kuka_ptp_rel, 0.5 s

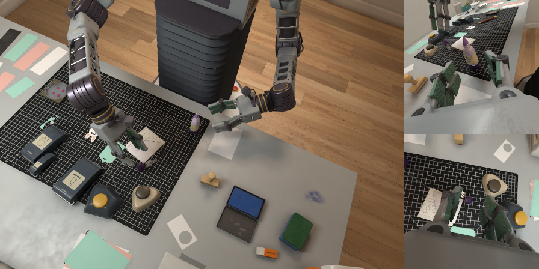R joints 61 12 -53 67 73 -78 140, 688 58 95, 7 53 -85, 99 -14 -1, 49. L joints -23 13 20 131 77 -75 122, 438 227 71, 52 -75 -40, -82 -57 0, 64. Torso joints 249. Camera 1008 352 929, -49 -14 -86, -42 90 9

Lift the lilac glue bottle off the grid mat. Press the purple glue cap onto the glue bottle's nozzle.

R: PTP_REL {A1 -0.89, A2 -2.70, A3 -2.82, A4 -4.59, A5 -0.91, A6 4.53, A7 -1.87}
R: GRIP(38.0)
L: PTP_REL {A1 4.34, A2 -1.43, A3 -8.77, A4 -4.41, A5 -7.42, A6 4.32, A7 0.83}
L: GRIP(53.1)
